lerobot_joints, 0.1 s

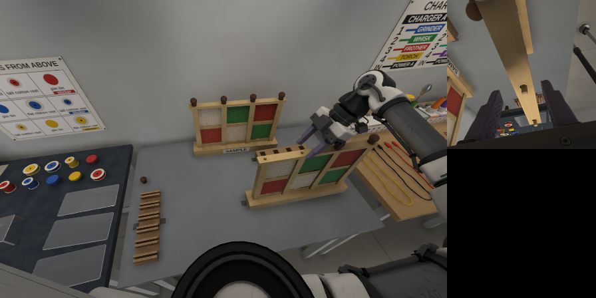R joints 73 95 -82 93 -56 98 -90, 682 -140 1030, -20 43 -88, -90 -43 -1, 50. Torso joints 662. Base. Head 14 48. Camera 247 19 1452, 65 16 -74, 24 -97 0
{"j1.pos": 72.7, "j2.pos": 94.7, "j3.pos": -82.2, "j4.pos": 93.1, "j5.pos": -56.3, "j6.pos": 98.2, "j7.pos": -90.5, "grip.pos": 46, "t1.pos": 662.2, "forward.pos": 0.0, "left.pos": 0.0, "turn_left.pos": 0.0, "pan.pos": 13.9, "tilt.pos": 47.9}

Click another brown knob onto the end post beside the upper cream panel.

{"j1.pos": 72.6, "j2.pos": 95.4, "j3.pos": -81.4, "j4.pos": 92.8, "j5.pos": -55.5, "j6.pos": 98.8, "j7.pos": -90.2, "grip.pos": 46, "t1.pos": 662.3, "forward.pos": 0.0, "left.pos": -0.1, "turn_left.pos": 0.0, "pan.pos": 14.0, "tilt.pos": 48.0}
